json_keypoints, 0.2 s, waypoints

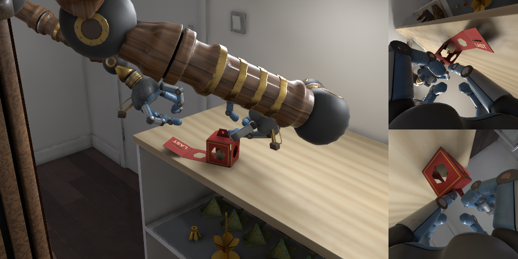R 635 5 96, -34 74 -58, -24 52 82, 14, tips 0 1 179, 34 0 132, 0 34 132, -34 0 132. L 541 158 109, 33 -72 -62, -26 56 -79, 10, tips 0 -4 175, 32 0 134, 0 -33 135, -31 0 134. Base. Camera -297 -961 725, 57 71 -42, 77 -64 -2
{"right": {"points": [675.7, -84.2, 165.6, 639.0, -3.8, 82.6, 630.7, 13.9, 110.4], "thumb": [0.0, 0.5, 178.9], "index": [33.9, 0.3, 132.3], "middle": [-0.1, 34.1, 131.8], "ring": [-34.3, 0.1, 131.9]}, "left": {"points": [501.7, 243.7, 182.9, 537.0, 165.9, 97.3, 544.8, 149.3, 120.8], "thumb": [0.0, -4.0, 175.4], "index": [32.1, -0.4, 134.2], "middle": [0.0, -33.4, 135.5], "ring": [-31.3, -0.3, 133.8]}, "base": [0.0, 0.0, 0.000]}

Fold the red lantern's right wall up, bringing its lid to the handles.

{"right": {"points": [675.6, -84.2, 163.7, 639.7, -5.8, 77.8, 629.7, 15.6, 111.3], "thumb": [0.0, -5.5, 181.9], "index": [34.0, 0.3, 132.2], "middle": [-0.1, 33.9, 132.5], "ring": [-34.6, 0.1, 131.7]}, "left": {"points": [501.8, 243.5, 182.8, 536.3, 167.6, 94.6, 545.8, 147.3, 123.4], "thumb": [0.0, 1.1, 178.0], "index": [34.0, -0.4, 131.6], "middle": [0.0, -35.4, 132.5], "ring": [-34.0, 0.5, 131.5]}}
